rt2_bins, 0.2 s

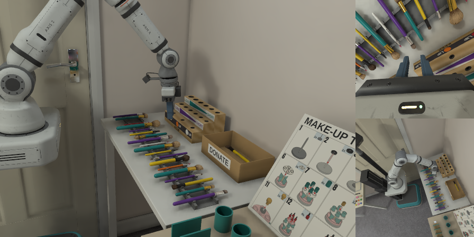R 588 29 118, 9 2 -100, 36 93 5, 26. Camera 259 -1057 522, 29 89 -35, 95 -30 4

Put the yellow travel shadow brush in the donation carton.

0 110 144 122 124 130 157 194
